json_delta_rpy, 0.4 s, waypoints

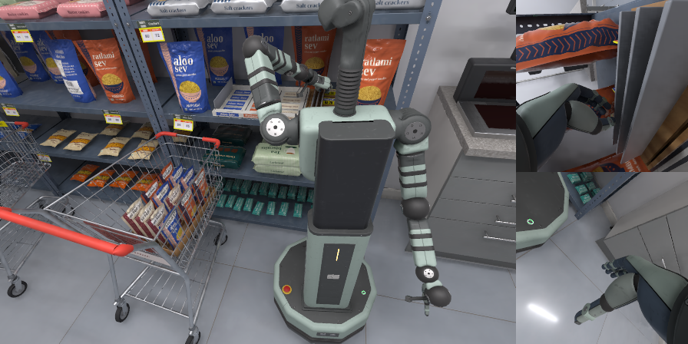R -213 -355 481, -19 -13 -97, 94 -30 -15, 81, tips 13 -10 103, 18 89 104, 3 90 105, -11 90 102. L 557 3 1002, 69 -12 -71, 17 98 0, 14, tips 13 -26 105, 20 -52 105, 5 -52 105, -8 -34 55. Base. Camera -725 169 1631, 74 11 -67, 8 -99 -8

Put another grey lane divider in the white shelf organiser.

{"right": {"position": {"x": 0.1, "y": 0.0, "z": 0.1}}, "left": {"position": {"x": 0.8, "y": 1.1, "z": -25.2}, "rotation": {"roll": -0.1, "pitch": -0.5, "yaw": 0.3}, "thumb": {"thumb_x": 0.0, "thumb_y": -0.1, "thumb_z": 0.0}, "middle": {"middle_x": 0.0, "middle_y": -0.2, "middle_z": 0.1}, "ring": {"ring_x": 0.0, "ring_y": 0.0, "ring_z": 0.1}}}
